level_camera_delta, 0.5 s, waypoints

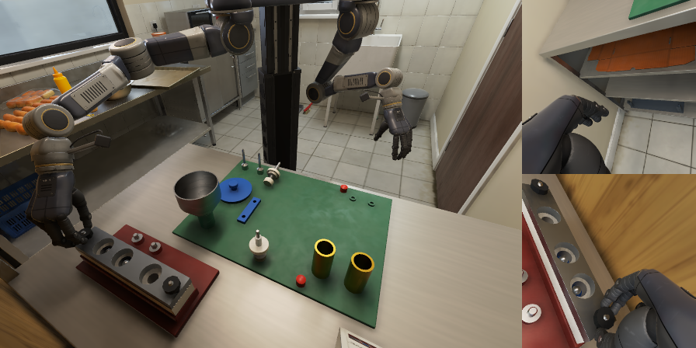R -416 401 327, 0 100 0, 12 0 -99, 25, tips 15 30 124, 24 71 125, 6 70 125, -10 40 66, -21 39 59. L 433 488 735, -2 100 9, -26 -9 96, 96, tips 15 12 123, 21 -106 124, 4 -106 125, -13 -107 122, -28 -104 102. Base. Camera 1321, -3 63 78, 100 6 0

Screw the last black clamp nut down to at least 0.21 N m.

R501500499500565500483t501515495i499493498m500493497r500500497l500500497 L500501499 B500500500
